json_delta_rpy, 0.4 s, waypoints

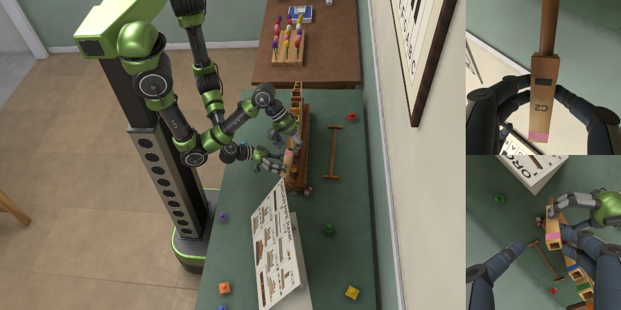R 469 -148 357, 5 -2 -100, -88 48 -5, 46, tips 0 -32 145, 12 31 147, -12 31 147. L 452 -132 219, 92 -39 -7, 33 86 -39, 21, tips 0 19 144, 12 -20 146, -12 -20 146. Base. Camera 583 -1117 1481, -21 62 -76, 98 16 -14

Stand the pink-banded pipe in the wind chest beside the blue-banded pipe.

{"right": {"thumb": {"thumb_x": 0.0, "thumb_y": 0.1, "thumb_z": 0.0}, "index": {"index_x": 0.0, "index_y": 0.2, "index_z": 0.1}, "middle": {"middle_x": 0.0, "middle_y": -0.2, "middle_z": 0.0}}, "left": {"position": {"x": 18.3, "y": -12.7, "z": 22.1}, "rotation": {"roll": 17.6, "pitch": -13.8, "yaw": -9.8}, "grip": 0.05, "thumb": {"thumb_x": 0.0, "thumb_y": -26.7, "thumb_z": -13.4}, "index": {"index_x": 0.0, "index_y": 24.9, "index_z": -10.9}, "middle": {"middle_x": 0.0, "middle_y": 24.1, "middle_z": -9.9}}, "base": {"forward": -0.2, "left": 0.1, "turn_left": 0.0}}
